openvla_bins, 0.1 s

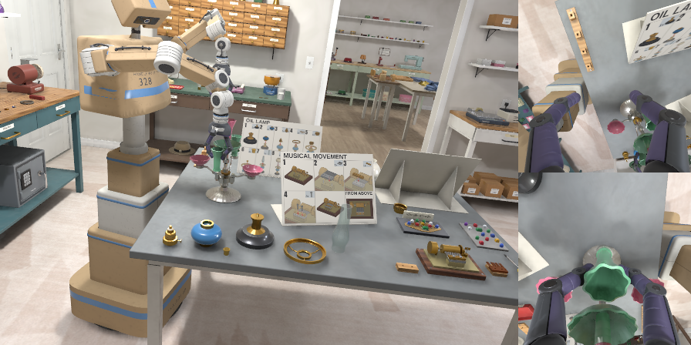R -168 -68 1618, -12 90 43, -95 -23 21, 29, tips 0 -22 145, 0 23 147. L -196 -390 1976, -10 92 37, 96 20 -22, 72, tips 0 45 146, 0 -44 146. Base. Camera 766, 10 -93 -36

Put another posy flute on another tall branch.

129 125 127 128 128 128 133 128 120 129 128 136 128 128 128 128 128 128 128 146 128 128 128 128 128 128 128 128 128
